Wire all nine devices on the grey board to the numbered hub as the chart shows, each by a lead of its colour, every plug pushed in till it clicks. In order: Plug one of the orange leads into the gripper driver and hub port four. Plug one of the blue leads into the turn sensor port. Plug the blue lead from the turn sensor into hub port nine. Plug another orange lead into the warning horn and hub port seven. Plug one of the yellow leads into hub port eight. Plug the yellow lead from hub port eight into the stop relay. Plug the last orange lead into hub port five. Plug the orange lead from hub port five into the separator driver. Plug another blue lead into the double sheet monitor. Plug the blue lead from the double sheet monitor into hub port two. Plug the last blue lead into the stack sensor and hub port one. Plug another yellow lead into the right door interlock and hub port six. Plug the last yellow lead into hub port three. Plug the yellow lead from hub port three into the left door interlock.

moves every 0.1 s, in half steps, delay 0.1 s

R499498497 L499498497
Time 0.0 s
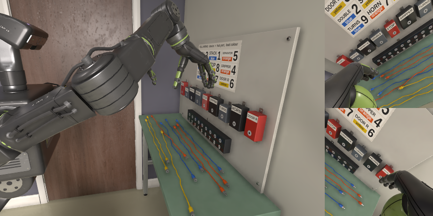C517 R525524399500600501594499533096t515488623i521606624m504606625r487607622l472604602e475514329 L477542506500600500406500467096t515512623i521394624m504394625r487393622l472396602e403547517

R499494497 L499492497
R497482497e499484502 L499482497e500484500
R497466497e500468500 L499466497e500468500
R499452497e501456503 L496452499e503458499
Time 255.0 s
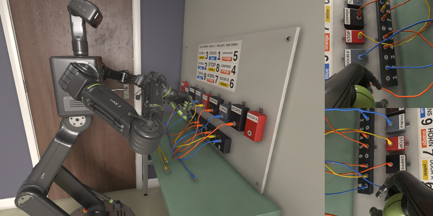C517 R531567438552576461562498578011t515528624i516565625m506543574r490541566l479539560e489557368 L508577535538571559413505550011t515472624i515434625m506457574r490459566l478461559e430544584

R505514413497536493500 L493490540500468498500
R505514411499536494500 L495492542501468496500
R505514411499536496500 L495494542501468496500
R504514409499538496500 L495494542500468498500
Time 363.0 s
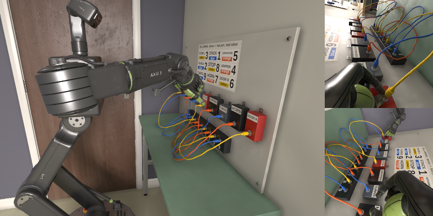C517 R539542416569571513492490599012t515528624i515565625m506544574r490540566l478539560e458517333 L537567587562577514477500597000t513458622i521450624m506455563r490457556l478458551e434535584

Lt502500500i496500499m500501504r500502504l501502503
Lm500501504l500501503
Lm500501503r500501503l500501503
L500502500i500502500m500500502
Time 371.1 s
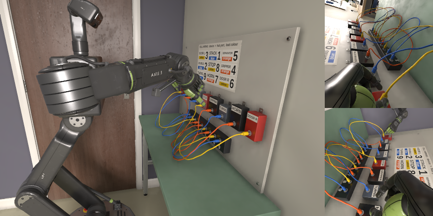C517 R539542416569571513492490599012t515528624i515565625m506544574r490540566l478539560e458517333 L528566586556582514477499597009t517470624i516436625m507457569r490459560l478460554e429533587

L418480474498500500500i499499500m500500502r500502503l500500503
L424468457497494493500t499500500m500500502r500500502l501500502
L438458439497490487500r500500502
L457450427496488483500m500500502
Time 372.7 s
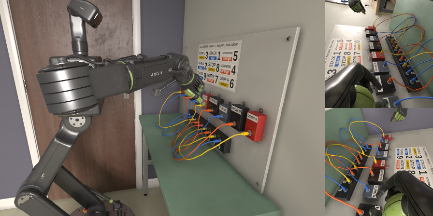C517 R539542416569571513492490599012t515528624i515565625m506544574r490540566l478539560e458517333 L506545557568571520463509593011t515472624i515434625m506456574r490460566l478461559e396526592

hold
hold
hold
hold
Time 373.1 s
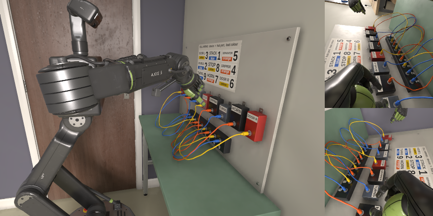C517 R539542416569571513492490599012t515528624i515565625m506544574r490540566l478539560e458517333 L506545557568571520463509593011t515472624i515434625m506456574r490460566l478461559e396526592

done
